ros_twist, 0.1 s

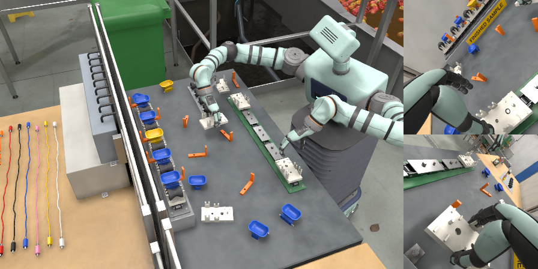R 601 -226 928, 0 -1 -100, 21 98 0, 50, tips 13 7 104, 18 69 105, 3 70 105. L 527 136 991, 0 1 -100, -95 31 0, 67, tips 13 0 105, 18 -79 105, 3 -79 105. Base. Camera 1312 670 1904, -43 -59 -68, -80 60 -2

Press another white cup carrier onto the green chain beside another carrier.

right_twist: {linear: {x: -0.136, y: 0.031, z: 0.012}, angular: {x: 0.01, y: 0.01, z: 1.08}}
right_gripper: {position: 0.035}
right_thumb: {thumb_x: 0.000, thumb_y: 0.000, thumb_z: 0.000}
right_index: {index_x: 0.000, index_y: 0.000, index_z: 0.000}
right_middle: {middle_x: 0.000, middle_y: 0.000, middle_z: 0.000}
left_twist: {linear: {x: 0.000, y: 0.000, z: 0.000}, angular: {x: 0.00, y: 0.00, z: 0.00}}
left_gripper: {position: 0.067}
left_thumb: {thumb_x: 0.000, thumb_y: 0.000, thumb_z: 0.000}
left_index: {index_x: 0.000, index_y: 0.000, index_z: 0.000}
left_middle: {middle_x: 0.000, middle_y: 0.000, middle_z: 0.000}
cmd_vel: {linear: {x: 0.000, y: 0.000}, angular: {z: 0.00}}
